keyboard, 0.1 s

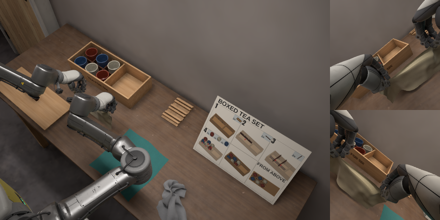R -292 1157 793, 3 100 4, 55 -5 83, 0, tips 18 47 132, 25 60 135, 7 58 134, -11 55 131. L -434 1157 909, 4 100 3, -70 4 -71, 0, tips 18 -45 133, 25 -60 136, 6 -60 135, -11 -54 132. Base. Camera 1300, -2 83 56, 100 2 0

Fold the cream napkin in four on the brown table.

R> d5 r3 w6 L> d4 r2 w6
